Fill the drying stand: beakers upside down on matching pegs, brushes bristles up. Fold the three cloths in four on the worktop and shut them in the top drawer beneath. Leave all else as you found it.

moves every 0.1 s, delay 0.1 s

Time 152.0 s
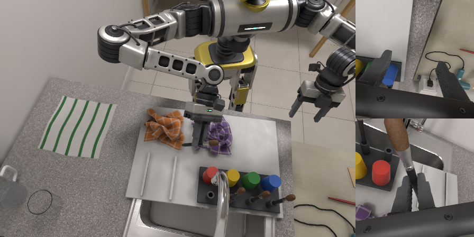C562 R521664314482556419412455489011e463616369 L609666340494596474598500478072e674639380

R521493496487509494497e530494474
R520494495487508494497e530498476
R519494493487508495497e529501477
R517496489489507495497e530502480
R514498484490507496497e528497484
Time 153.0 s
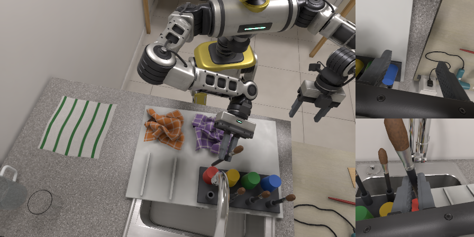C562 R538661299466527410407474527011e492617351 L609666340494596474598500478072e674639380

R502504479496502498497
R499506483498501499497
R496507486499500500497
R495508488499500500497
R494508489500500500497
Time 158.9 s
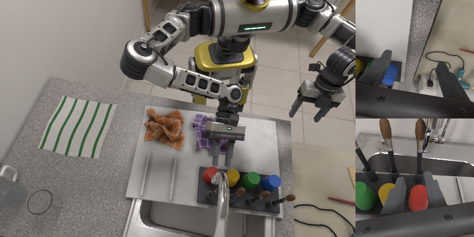C562 R537670303491550414404473494031e475615360 L609666340494596474598500478072e674639380

R504493514508486507503
R504495511507486507500
R504497508507487506504
R503498506508487506500
R503498504508486507506
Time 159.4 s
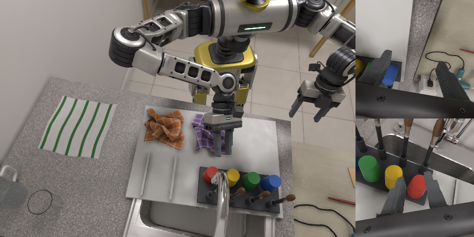C562 R539667309506561421413464466034e468612366 L609666340494596474598500478072e674639380

R503498504507486507500e495491510
R503498504507487507500
R502498504507487507500
R502499505508486507504
R502499505508486507500
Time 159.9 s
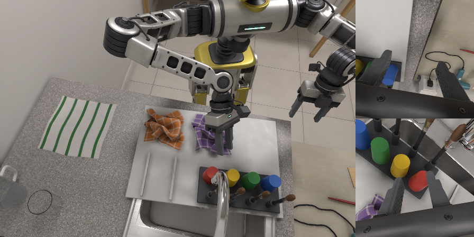C562 R540666311515572433431459440041e466608371 L609666340494596474598500478072e674639380

R502498505507486507500
R502498505507486507500
R502498505507486507505
R502498505508486507500
R501498505508486507500
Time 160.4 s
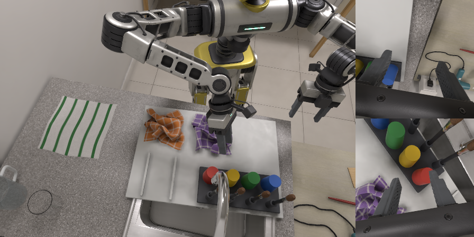C562 R541665314521583448455461420046e466606372 L609666340494596474598500478072e674639380

R501498505507486507500
R501499506507486507504e507494497
R501499506508487508500
R501498505507487507500
R501498505507486507500
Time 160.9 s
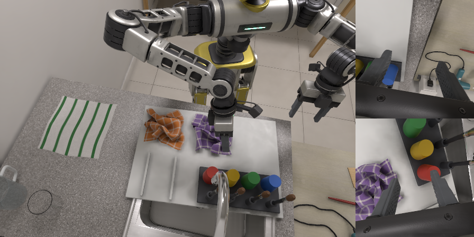C562 R542664317519592465483468407050e469604370 L609666340494596474598500478072e674639380

R500498505508486507504
R501497505508486507500
R500497505507486507500
R500497505507486507500
R500498505507487507504
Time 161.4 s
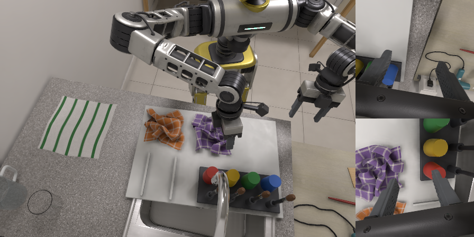C562 R542663320513597482512480403054e474603367 L609666340494596474598500478072e674639380

R500498505507487507500
R500497505507487507500
R500497505507488506500
R500498504506489506500
R500499503504492504500
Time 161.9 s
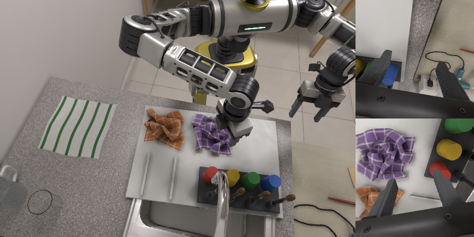C562 R542661323503600497537496407058e480602363 L609666340494596474598500478072e674639380

R500499502503495502503
R499499501
hold
hold
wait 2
B496500500
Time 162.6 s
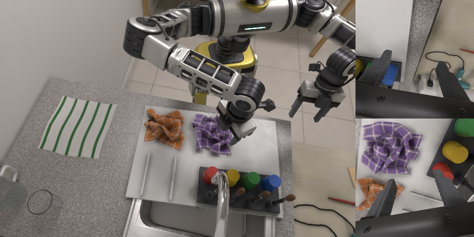C562 R542661324500600500543500410061e481603362 L609666340494596474598500478072e674639380

B487500500
B473500500
B459500500
B449500500
B443500500
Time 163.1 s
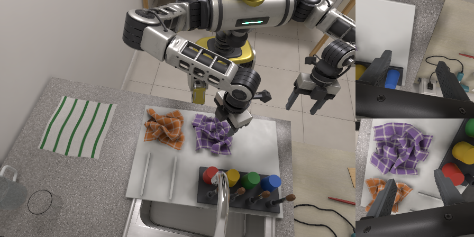C562 R540661337500600500543500410061e479603378 L607666353494597475598500478072e672639396

B440500500
B441500500
B446500500
B454500500
R500501498500500501500 B465500500
